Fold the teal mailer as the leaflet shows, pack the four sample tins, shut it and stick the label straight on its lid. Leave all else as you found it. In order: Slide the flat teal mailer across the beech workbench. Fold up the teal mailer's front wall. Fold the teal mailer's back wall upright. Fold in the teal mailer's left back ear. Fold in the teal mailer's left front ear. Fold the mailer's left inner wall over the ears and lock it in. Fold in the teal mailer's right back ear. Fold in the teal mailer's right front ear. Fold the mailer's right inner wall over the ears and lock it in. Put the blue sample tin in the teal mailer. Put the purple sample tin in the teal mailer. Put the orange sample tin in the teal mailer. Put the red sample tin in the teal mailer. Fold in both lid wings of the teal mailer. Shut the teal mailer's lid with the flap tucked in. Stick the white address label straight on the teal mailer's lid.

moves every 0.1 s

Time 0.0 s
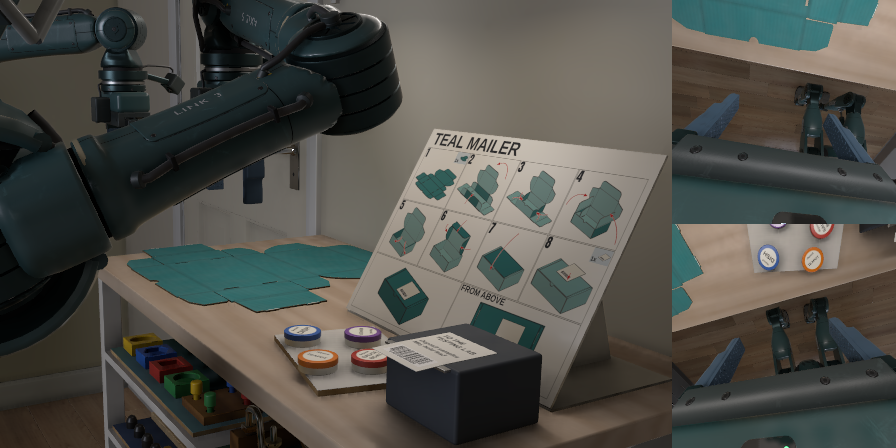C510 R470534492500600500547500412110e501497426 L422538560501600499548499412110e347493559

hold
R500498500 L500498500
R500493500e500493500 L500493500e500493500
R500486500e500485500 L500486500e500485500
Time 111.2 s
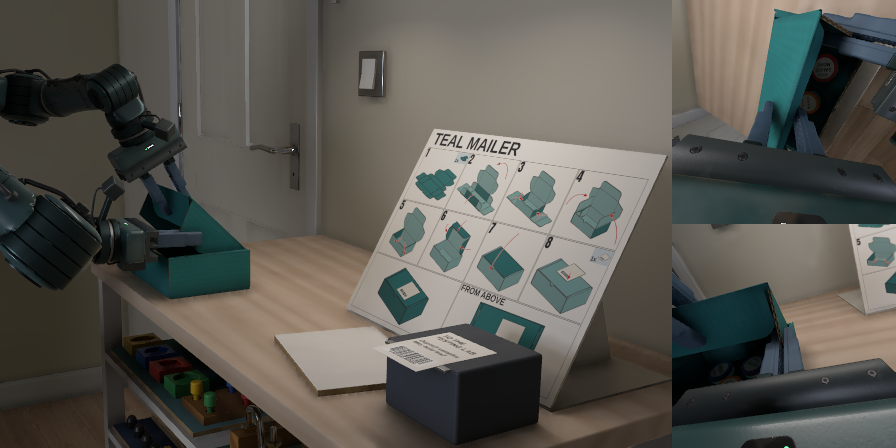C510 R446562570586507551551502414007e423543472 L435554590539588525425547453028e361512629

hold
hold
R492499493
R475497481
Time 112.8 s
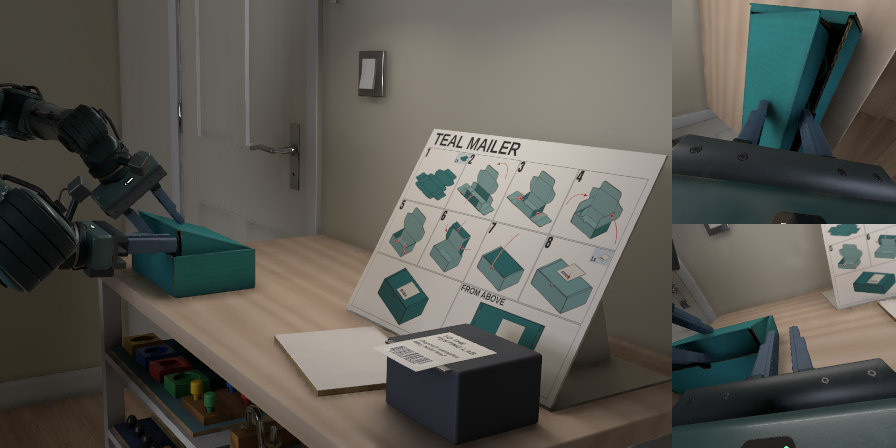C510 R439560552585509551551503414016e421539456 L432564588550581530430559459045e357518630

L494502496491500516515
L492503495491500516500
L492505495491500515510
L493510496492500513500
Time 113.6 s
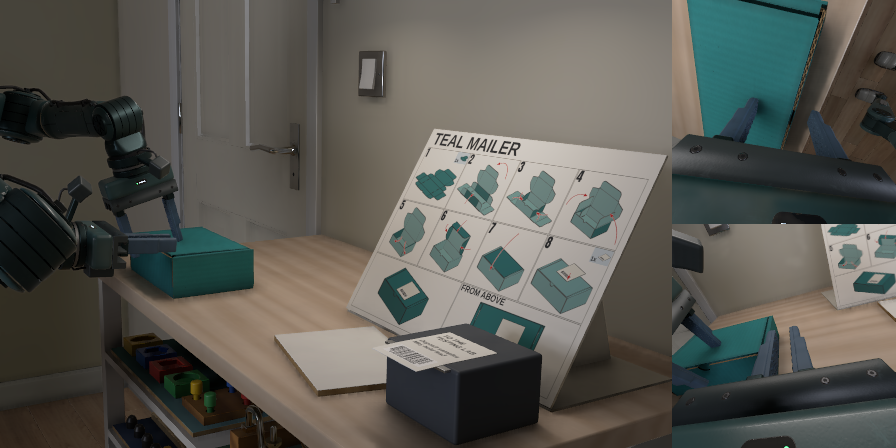C510 R439560552585509551551503414016e421539456 L427571585522596514417526451065e359520628

L500509500
hold
hold
hold
hold
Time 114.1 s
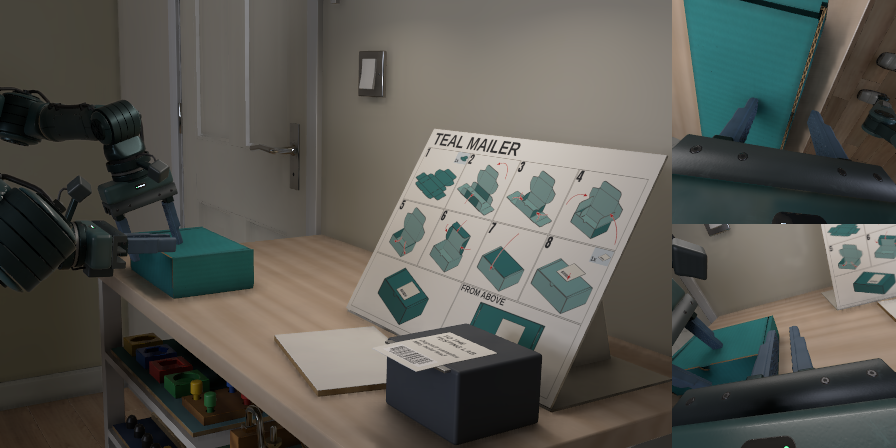C510 R439561552585509551551503414016e421539456 L427571585524596514417528451065e358520628

R501501500
hold
hold
R501501500
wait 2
R512495481493499497509 L500489502492496500500
R522489463485498494500 L502474506485492499500e490494514
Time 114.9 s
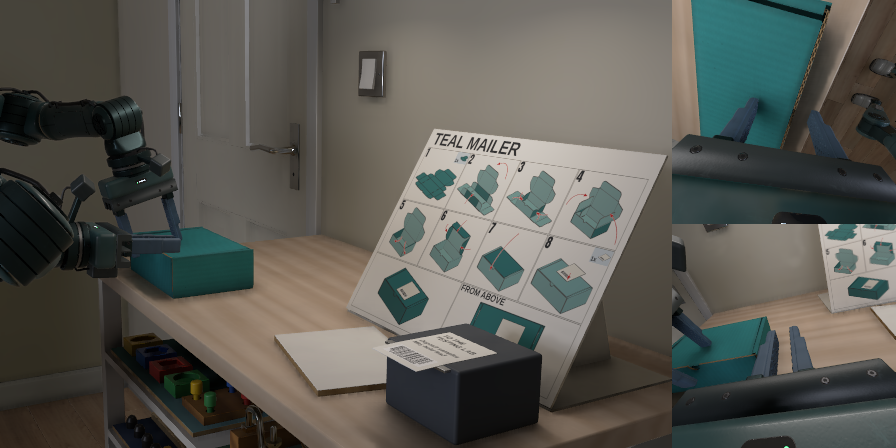C510 R443559546585510551552495415020e421537452 L427568586524597508420524445065e357520629

R526486455482498493500 L509470517483491498500e487490518
R525487456482499494500 L513478528484491498460e485495517
R526487457483499494500 L516484535484490498460
R526487456483498494500 L517485536483490497460
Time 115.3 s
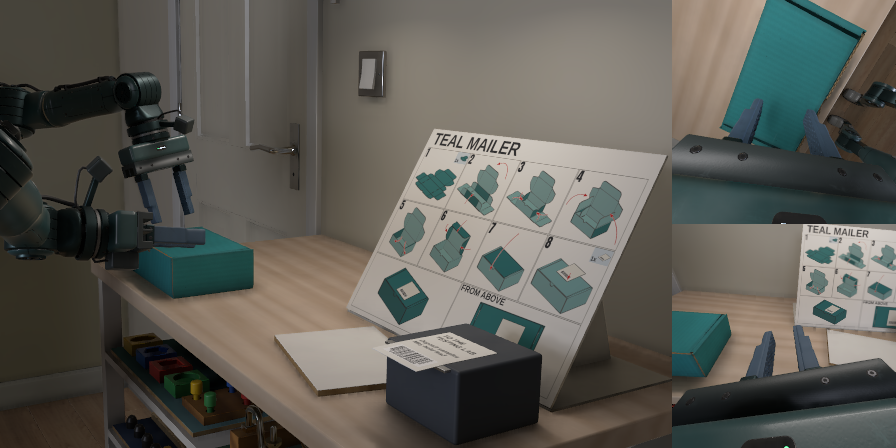C510 R455554527585515550552467421025e419518433 L433559598527595487430511430049e351518636

R525488455482498493500 L517485536484491497460
R525490456482499493500 L515486533485492497460
R526494456483499494500 L510492520491495498464
R526497455483499494500 L503498508497498499500
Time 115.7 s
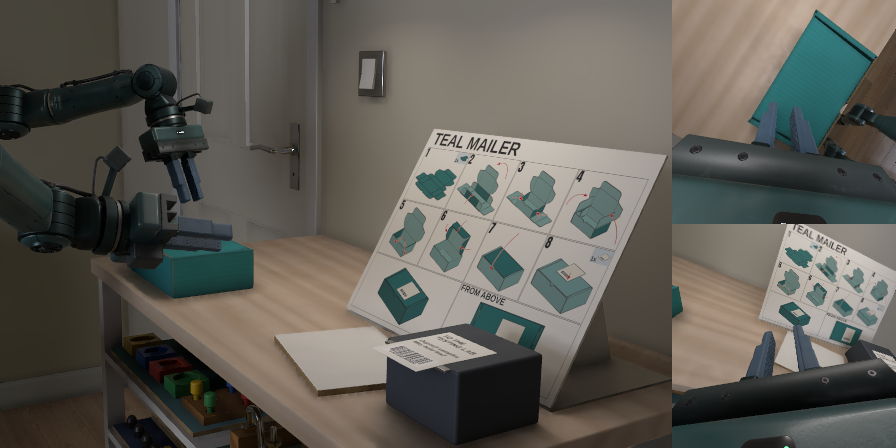C510 R466550508586520548550443435025e409502419 L438554610533591473437500422013e347518639

R526500454482499494500
R526502455482498494500 L500500499
R526502455483498494500
R527502455483499494500
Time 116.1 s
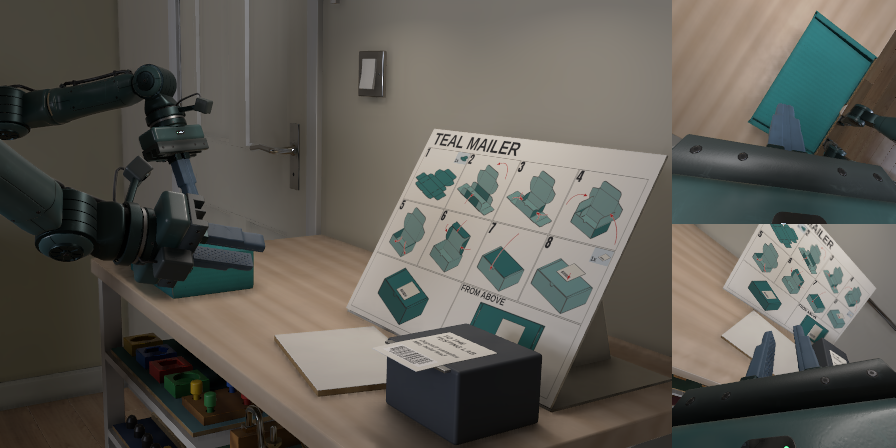C510 R478550488586524544545423454025e400492413 L438554610533591474437500422000e347518639

R526502455482499494500
R526503455482499494500
R526502454483499493500e492498496
R526502454483499493500
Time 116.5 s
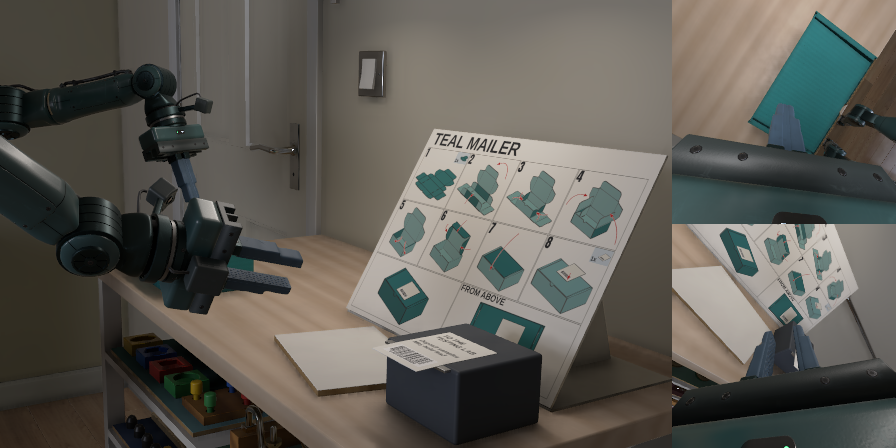C510 R490551468588525540536410477025e396489411 L438554610533591474437500422000e347518639

R526502455482499494500 L500500500
R526503455482499495500
R527503454483499494500
R524503457484499494500
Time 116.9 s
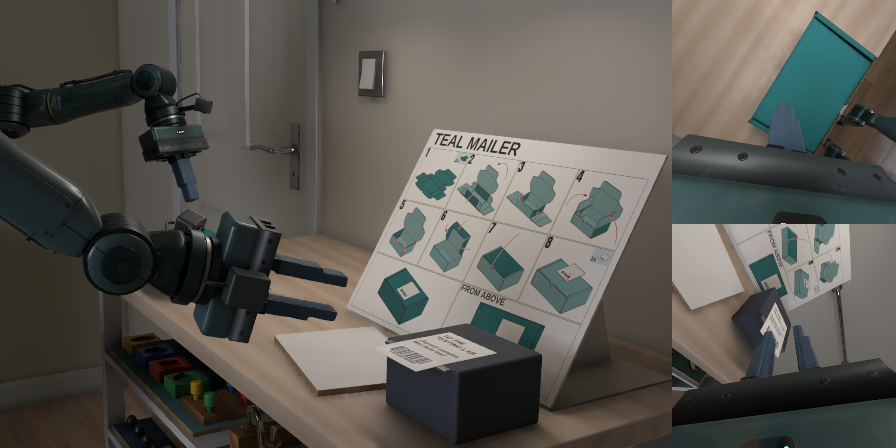C510 R502553448590527535528404503025e396490411 L438554610533591474437500422000e347518639

R514502474489499497500
R505500492496500499500
R501499500
hold
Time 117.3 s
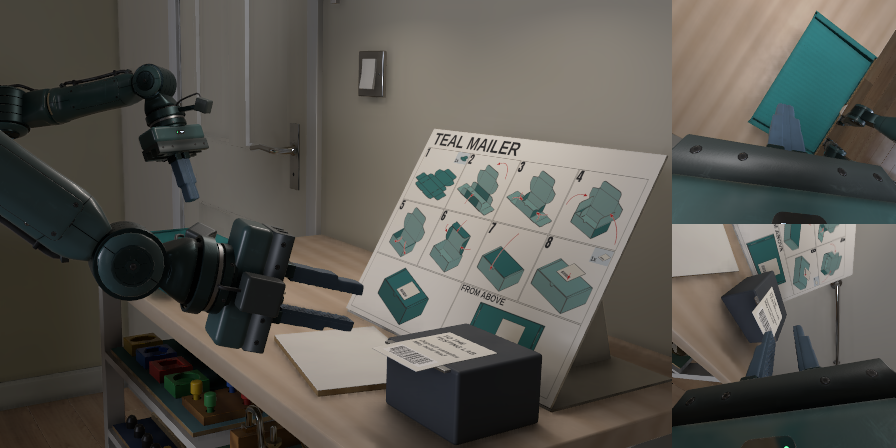C510 R504553444590528533526404510025e397491412 L438554610533591474437500422000e347518639

R501501500
R503509500501500497500
R506519499502500494500
R508524499503500493500
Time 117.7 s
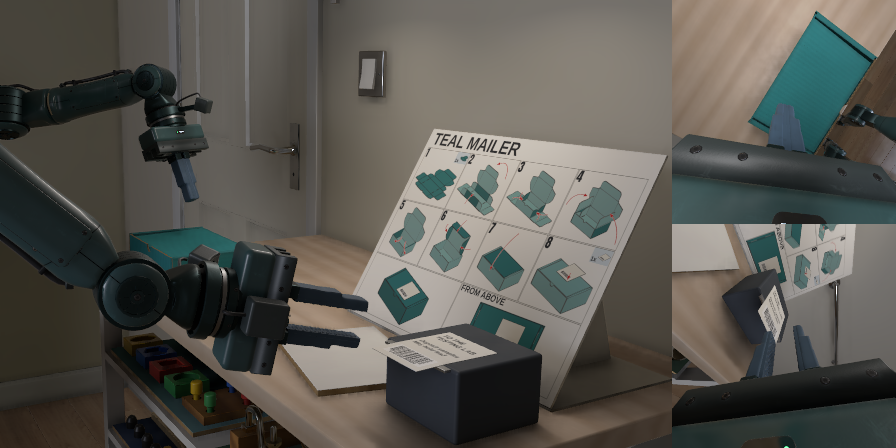C510 R506558444591522534520402507025e401494413 L438554610533591474437500422000e347518639

R509523499503500493500
R512518501502500494500
R517513504501500496500
R521507506
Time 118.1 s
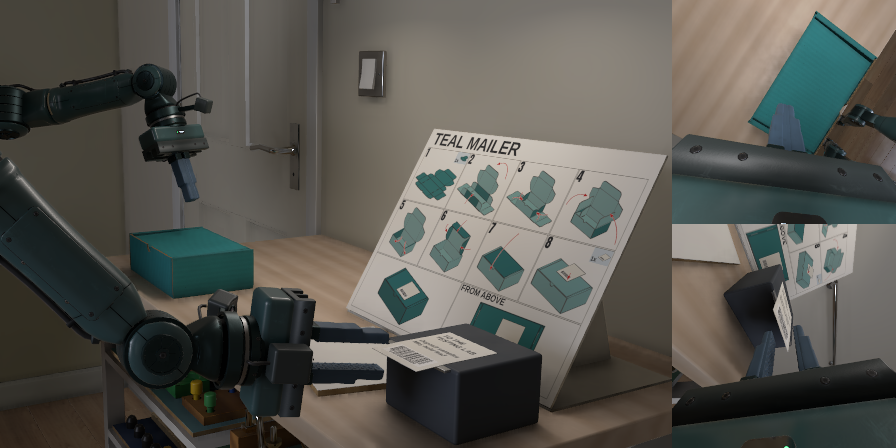C510 R512565445593514535513401505025e409503419 L438554610533591474437501422000e347518639

R520503507
R513501505
hold
hold
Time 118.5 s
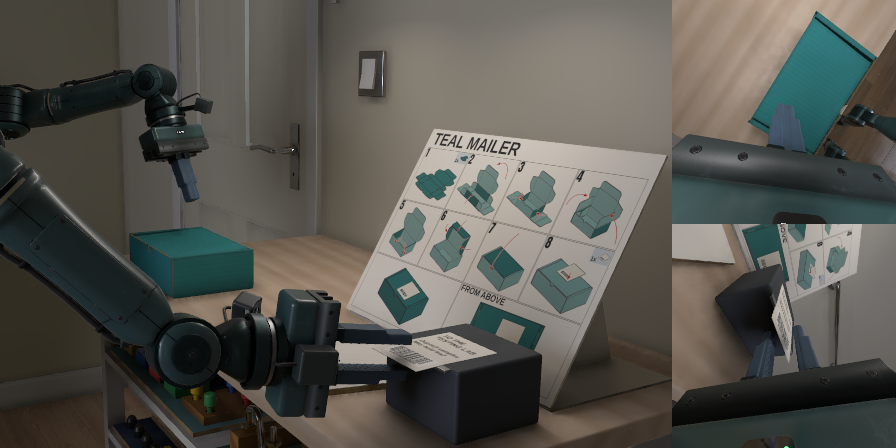C510 R517566447593514535513401505025e412506422 L438554610533591474437500422000e347518639

R499499499500500500475
hold
R500500500
hold
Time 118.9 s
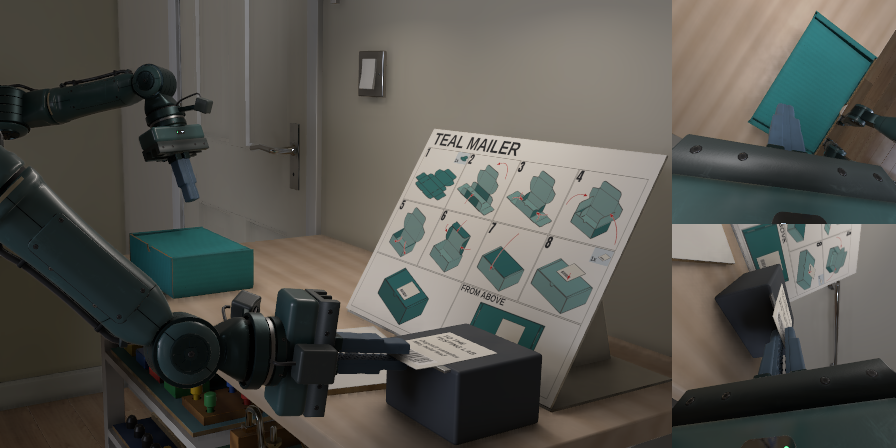C510 R517566447593514535513401505001e412506422 L438554610533591474437500422000e347518639

hold
hold
hold
hold
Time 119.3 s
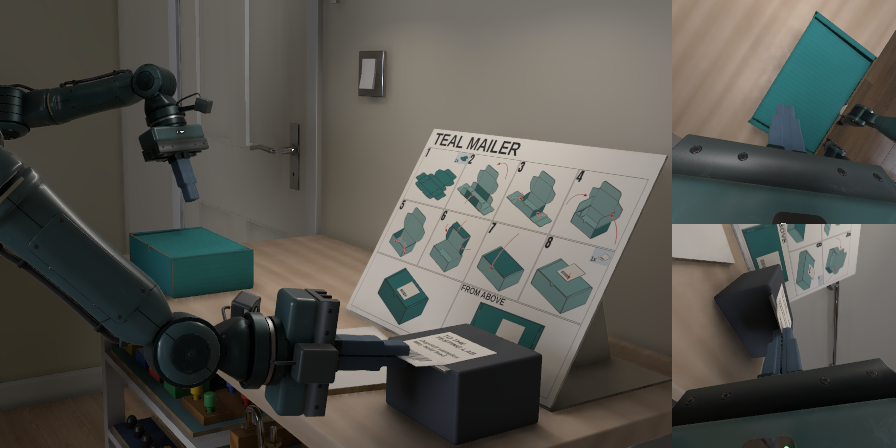C510 R517566447593513535512401505000e412506422 L438554610533591474437500422000e347518639

R500500500
R500495499
R499488499
R499483500
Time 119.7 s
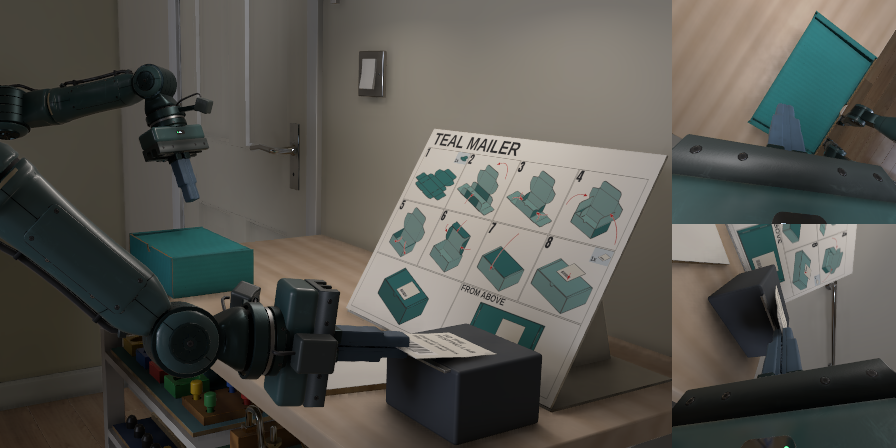C510 R516562447593514535513401505000e411504421 L438554610533591474437500422000e347518639

R499484501
R500484500
R500485499
R499491500
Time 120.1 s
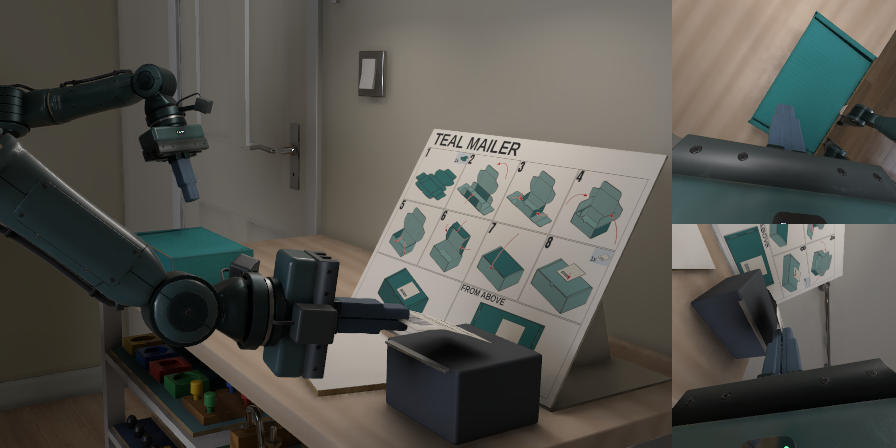C510 R516556447593514535513401505000e408501418 L438554610533591474437500422000e347518639

R499497500
hold
hold
hold
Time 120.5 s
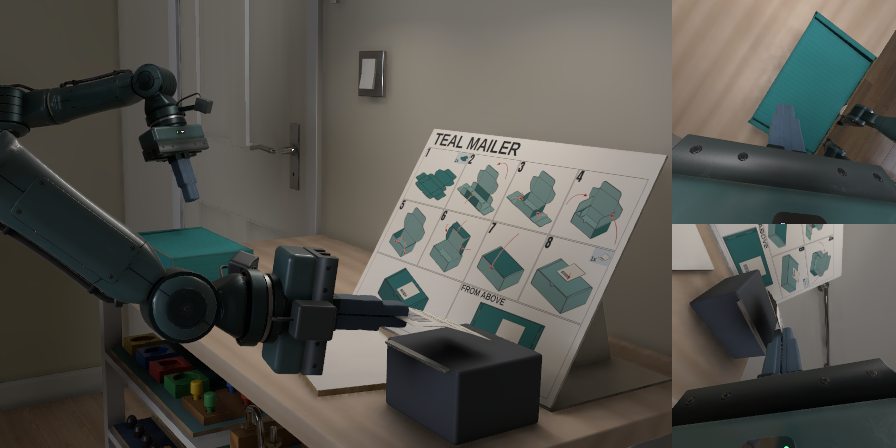C510 R516555446593514535513401505000e408500418 L438554610533591474437500422000e347518639

hold
hold
hold
hold
R489492517
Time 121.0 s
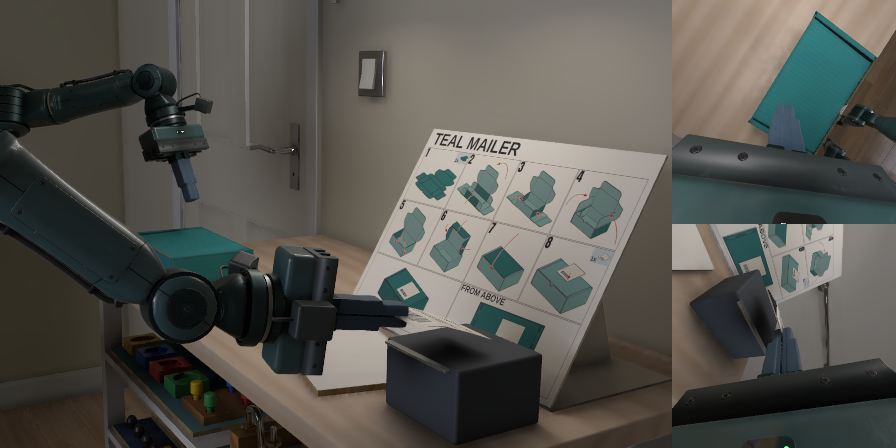C510 R516555447593514535513401505000e408500418 L438554610533591474437500422000e347518639

R478486535
R473488544
R474496546500499500500
R475501546
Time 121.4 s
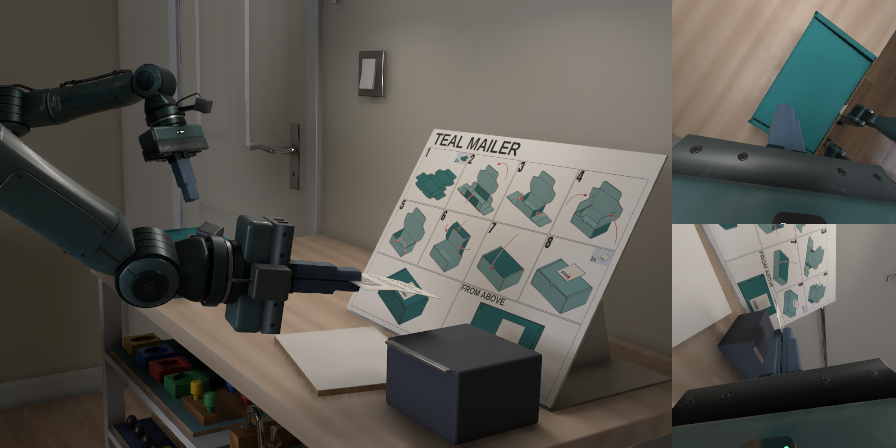C510 R504551466593514535513401504000e404496415 L438554610533591474437500422000e347518639

R475501546
R474501546
R474501546
R475501546
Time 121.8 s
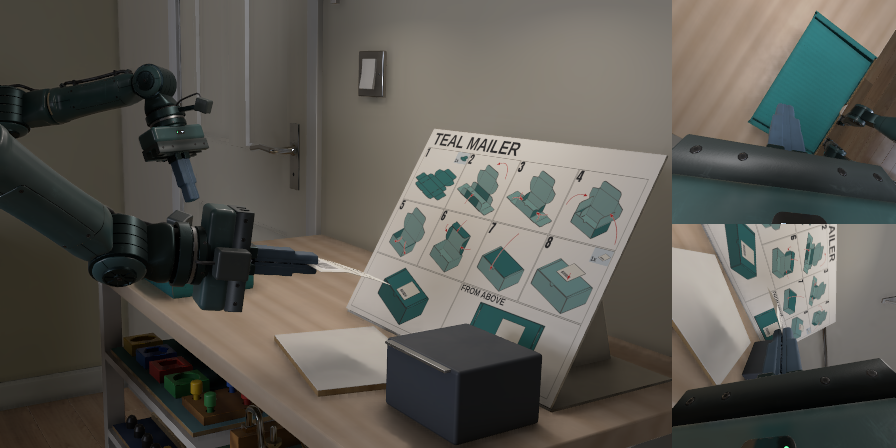C510 R492552486593514535513401504000e406499417 L438554610533591474437500422000e347518639

R475500546
R474500546
R474500546e519515517
R475501546
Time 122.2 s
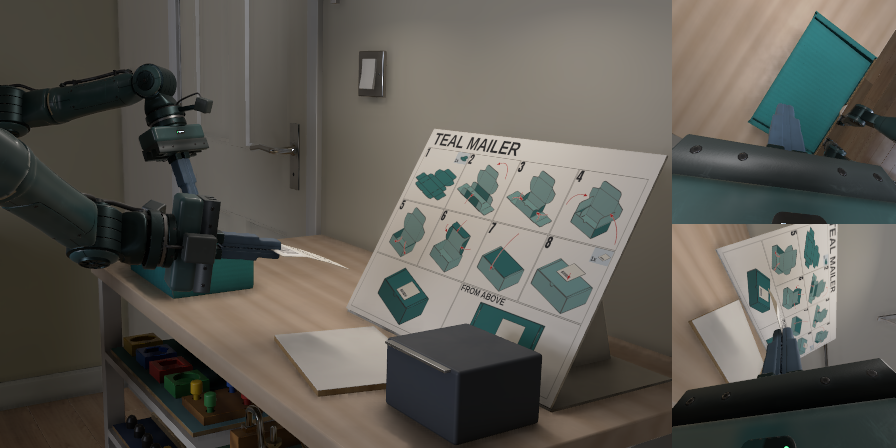C510 R481552506593514535513401505000e413505422 L438554610533591474437501422000e347518639

R475500546
R474501545
R475500545
R475501546e521524537
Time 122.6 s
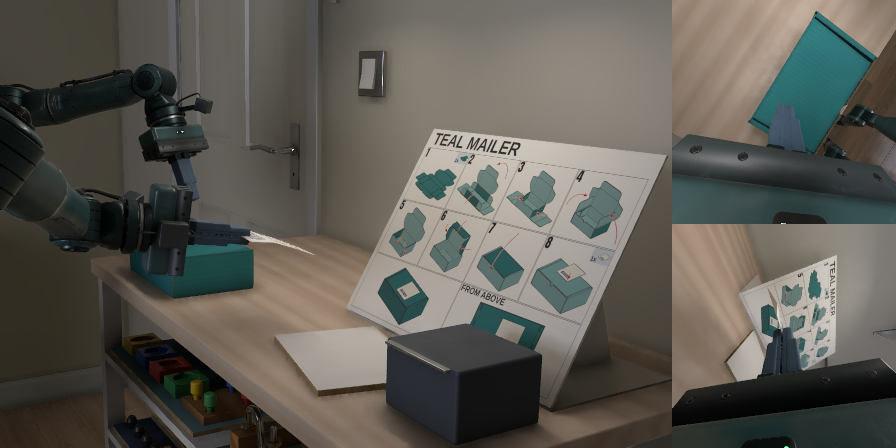C510 R469552526593514535513401505000e421515434 L438554610533591474437501422000e347518639

R474501546e520524541
R474500546e516525544
R474501545e512525546
R475500545e509524548
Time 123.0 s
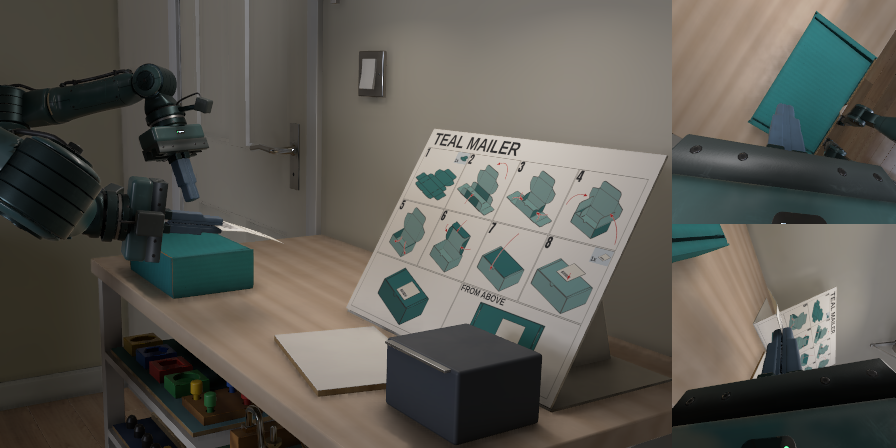C510 R457552545593514535513401505000e428526454 L438554610533591474437501422000e347518639

R475500546e505523550
R475501546e501521552
R474502545e497518552
R473504545e493517551
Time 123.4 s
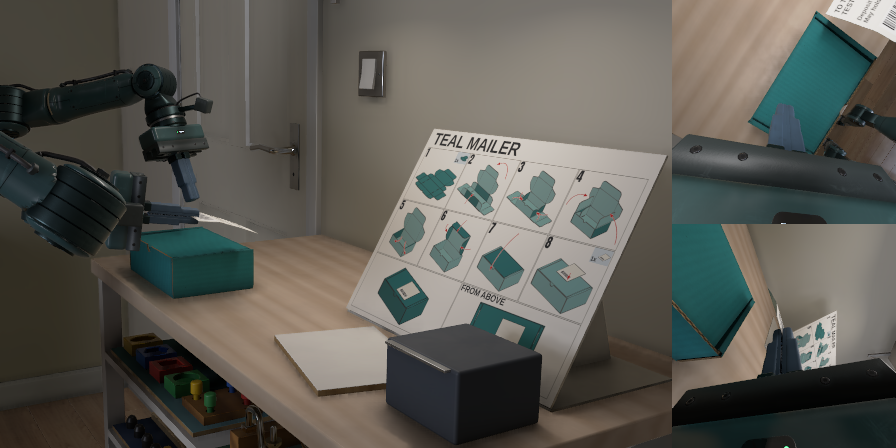C510 R446553565593513535513401505000e429535477 L438554610533591474437501422000e347518639

R473506545e489516551
R473509544e485515549
R475511540e483513543
R485508524
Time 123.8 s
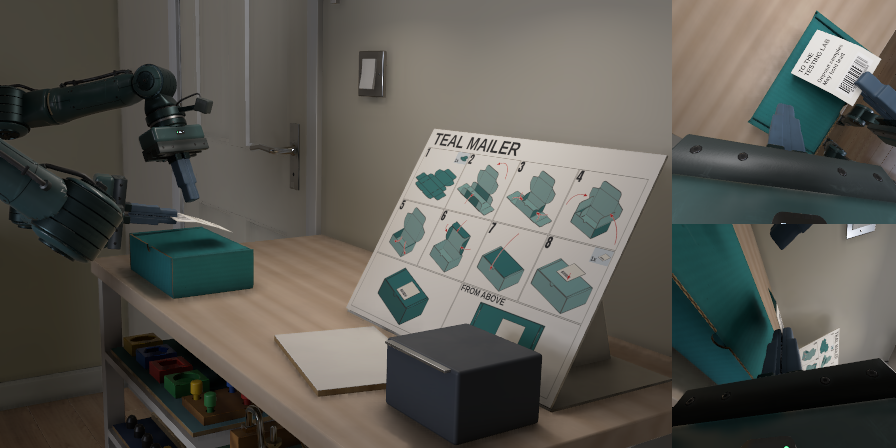C510 R434557583593513535512401505000e422542498 L438554610533591474437500422000e347518639

R495503507
R500500500
hold
R500501500 L501501498
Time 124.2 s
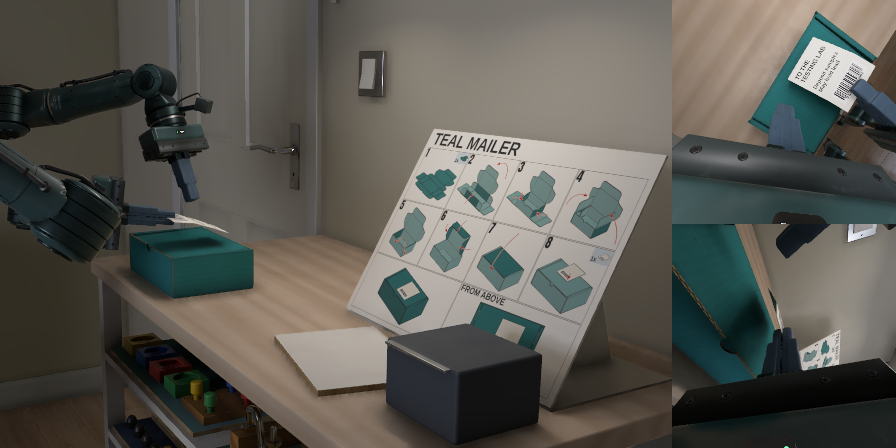C510 R434557584593513535513401505000e421543500 L438554610533591474437500422000e347518639

R499506502500501501500 L508506488
R498511504500502501500 L516510477
R499512503 L520512472
R499512501 L519513473
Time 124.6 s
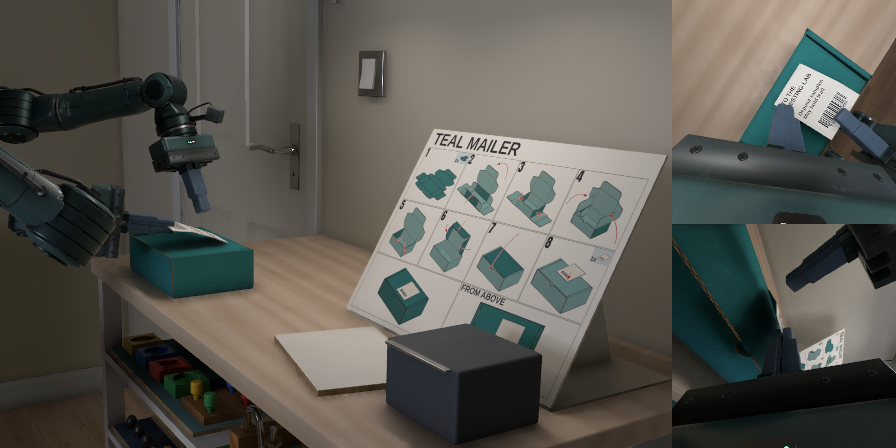C510 R433561585593514533513401504000e419544501 L445558600533591474437500423000e353519633

R498512500 L516519476
R499511500 L513523480
R500507500 L507519489
L502513497
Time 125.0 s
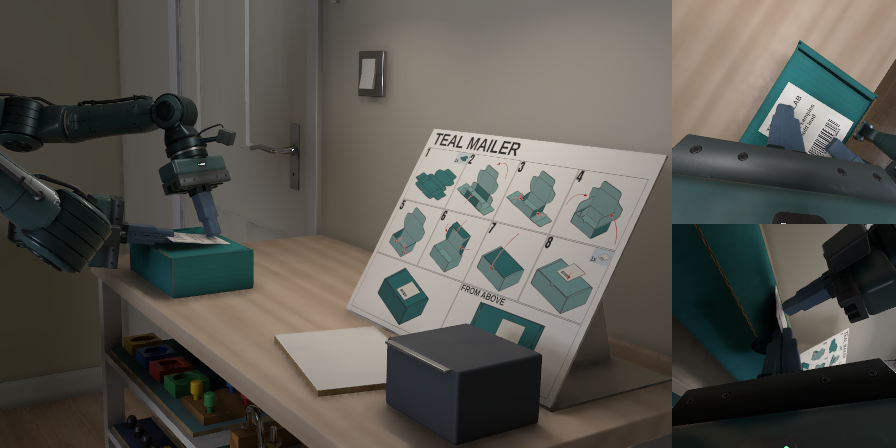C510 R433565585593514534513401504000e418546501 L450567593533591474437500422000e359522626

L500509500
L500508500
L500509500
hold
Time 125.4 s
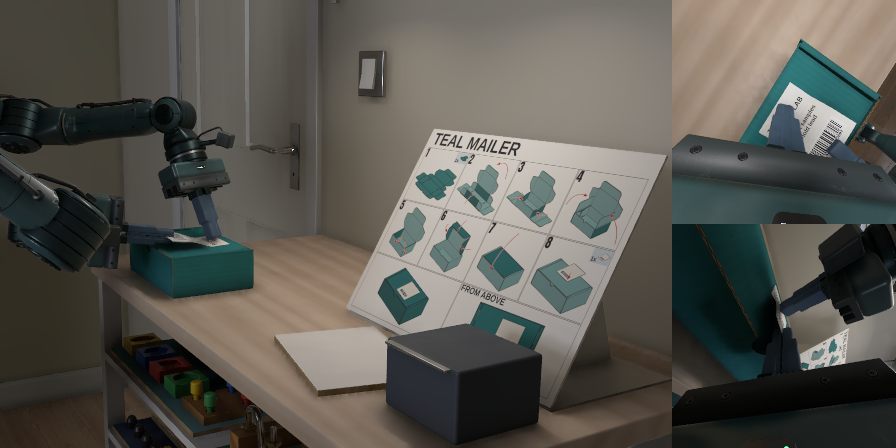C510 R433565585593514534513401505000e418546501 L450567593534590474437501422000e358523626

hold
R499497499501500500514
R498495499
hold
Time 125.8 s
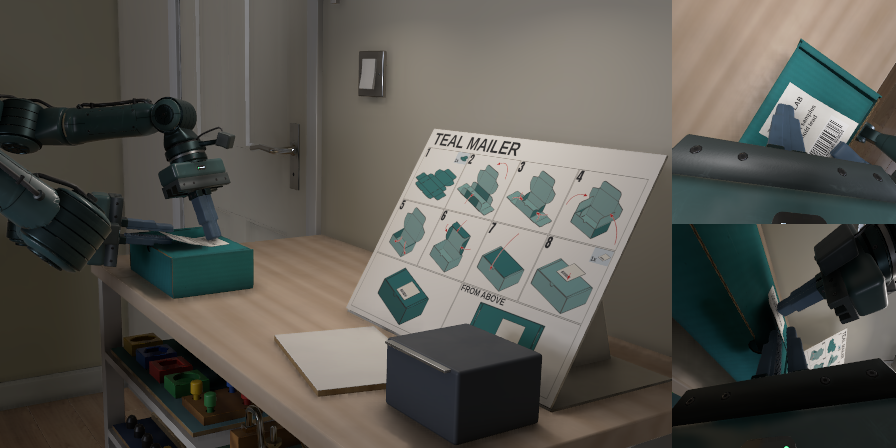C510 R432564585593513534513401504013e418546501 L450567593534590474437501422000e358523626

R496498497
R485497487
R475495474e493513483
R486492463e491518464
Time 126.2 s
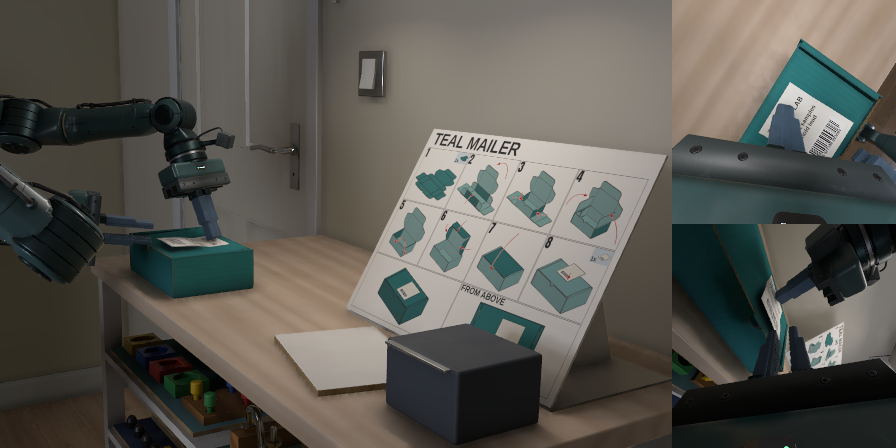C510 R425562577593514534513401504014e417548497 L450567593534590474437501422000e358523626

R506490455e493516448
R516489452e494509441
R516490456e499499448
R510493473
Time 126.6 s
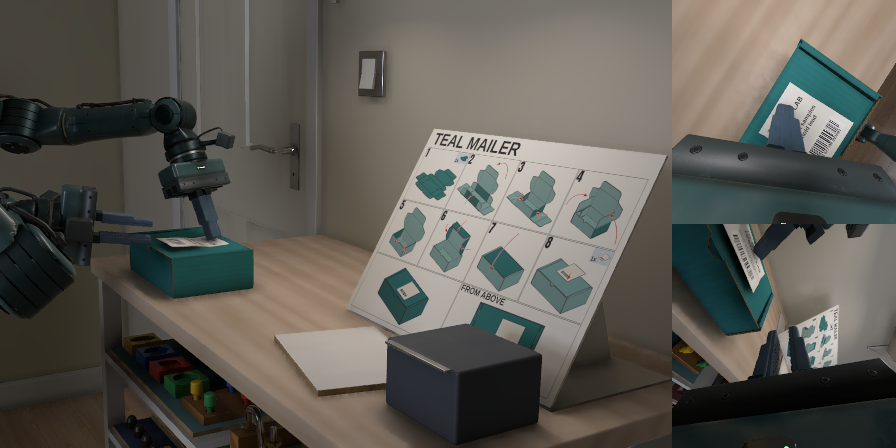C510 R431557557593514534514401504014e415552474 L450567593534590474437501422000e358523626

R504498491
hold
hold
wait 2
R502501501
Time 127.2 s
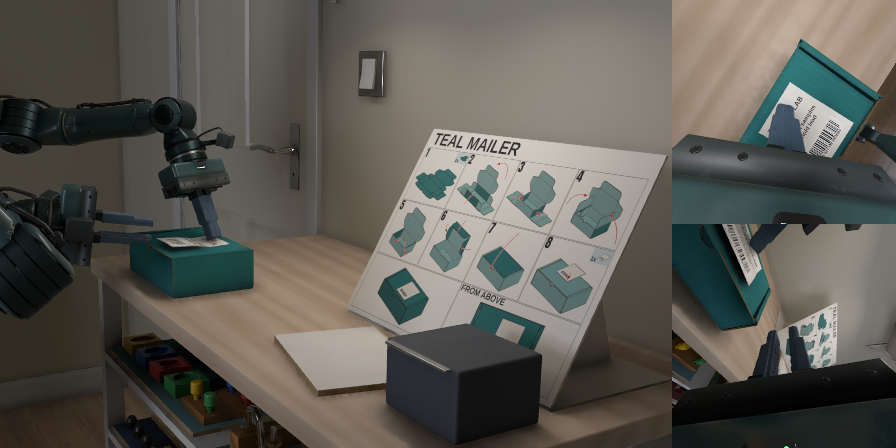C510 R431557557593514534513401504014e415551472 L450567593534590474437501422000e358523626

R503501501
R502501501
hold
hold
L500500500
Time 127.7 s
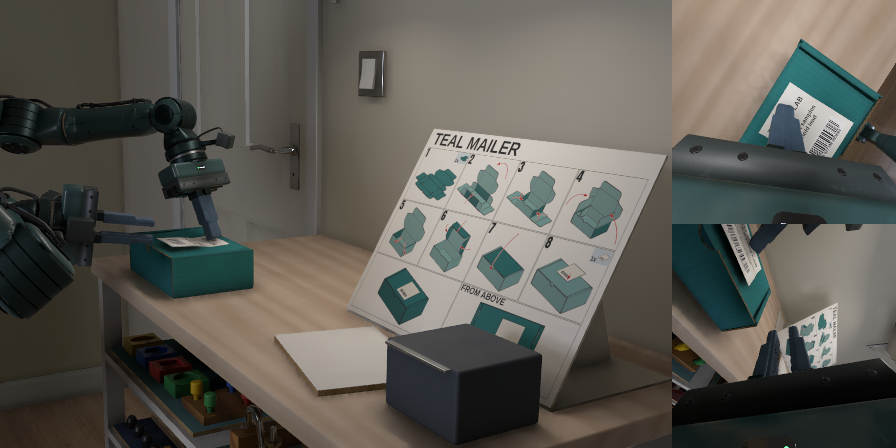C510 R431557557593514534513401504014e415551472 L450567593534590474437501422000e358523626

L497492499
L485491492e491498511
L474497486e485503515
L480508489
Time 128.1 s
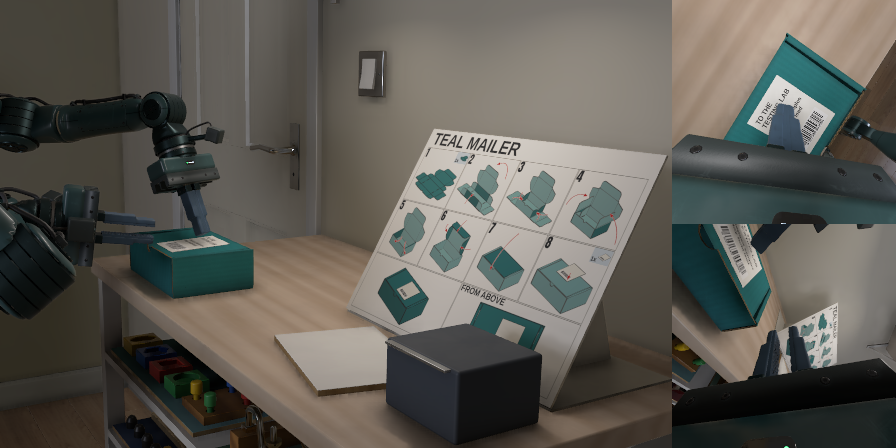C510 R431557557593514534513401504014e415551472 L444565590533591474437501422000e355523630

L493514496
L500511499
L500505500
L500498500
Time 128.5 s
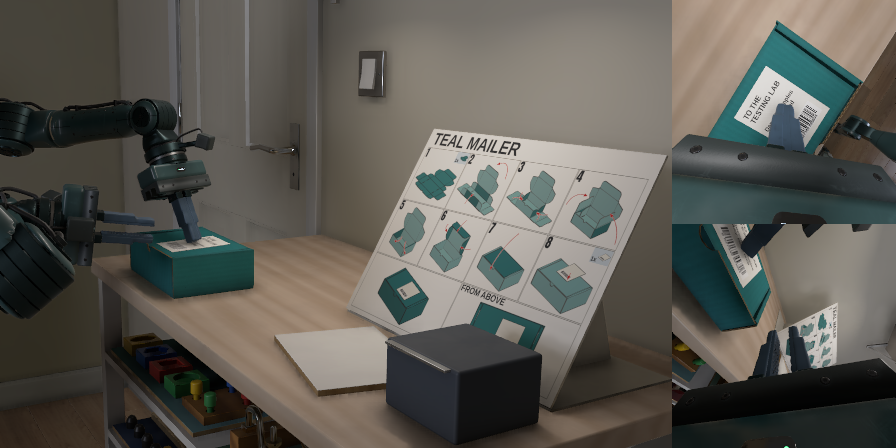C510 R431557557593514534513401504014e415551472 L442568589534590474437501422000e354525630

L497491499
L486491492
L475498486
L481509490
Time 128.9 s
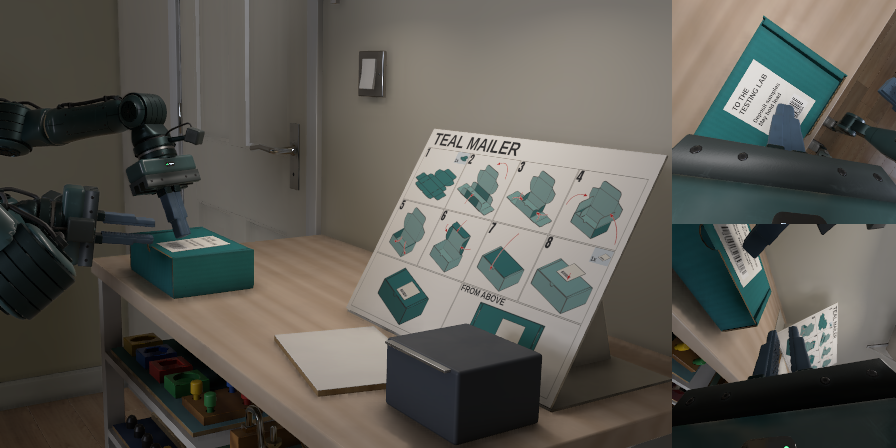C510 R431557557593514534513401504014e415551472 L436565585533591474437501422000e351526632

L493515497
L500511499
hold
hold
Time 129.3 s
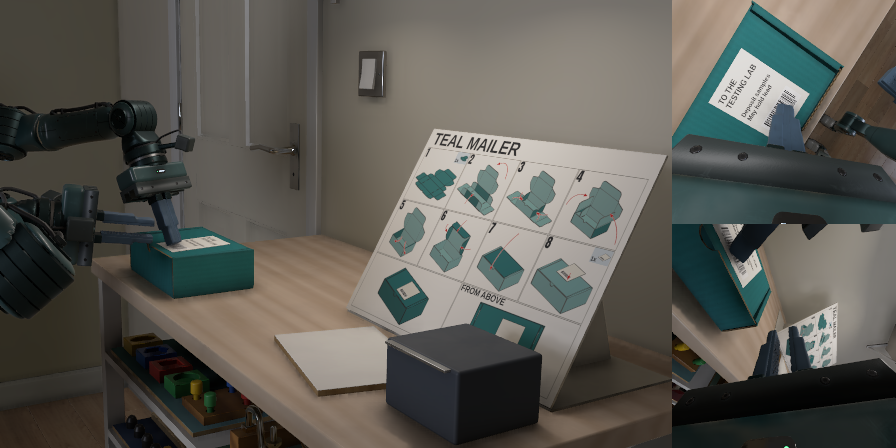C510 R431557557593514534513401504014e415551472 L435568584534590474437501422000e349527633

R505489488499500500540 L498486503500500501510
R509476476500500500540 L493467509500500501527
R510470472500500499540 L486460519
R508473474500500499540 L478467529500500500539
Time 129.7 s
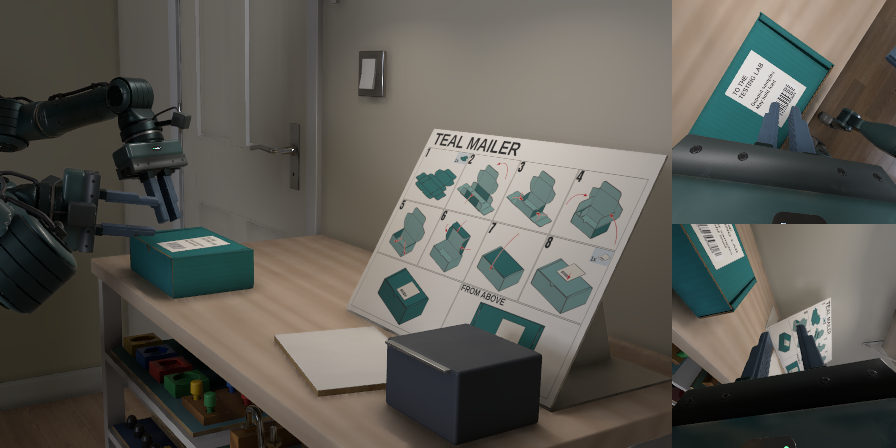C510 R434549549593514534513401504037e418547464 L431557589533591474437501422018e347523637

R505484485500500500533 L475471534
R502494495 L474472533500500500540e473484523
L474473533500500501534
L476475531
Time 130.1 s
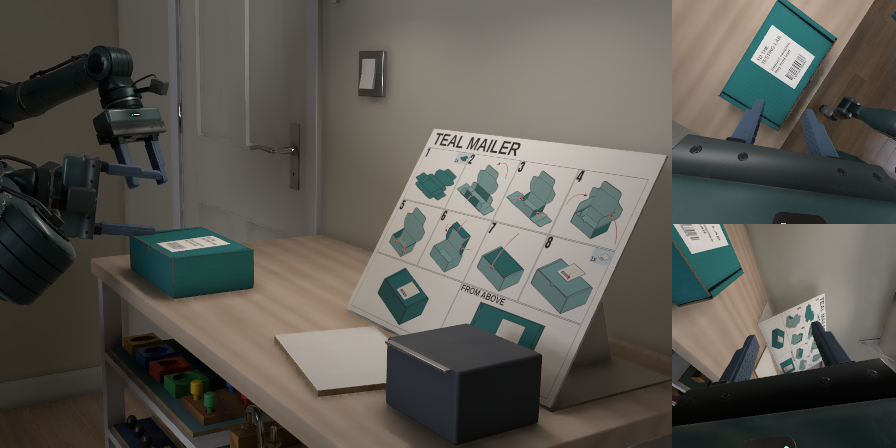C510 R436545545593514534513401504070e419544460 L420544603533591474437501422054e336517646

L485485519
L495495506
hold
L501500500500500500500
